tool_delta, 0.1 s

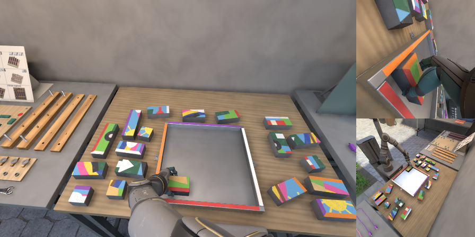R -20 638 278, 44 90 -3, 7 0 100, 57, tips 12 5 105, 18 74 105, 3 74 106. Base. Camera 669, 0 71 70, 100 0 0

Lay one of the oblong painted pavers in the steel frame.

R496500492515501493506t500495499i500505500m500505500 B500500500
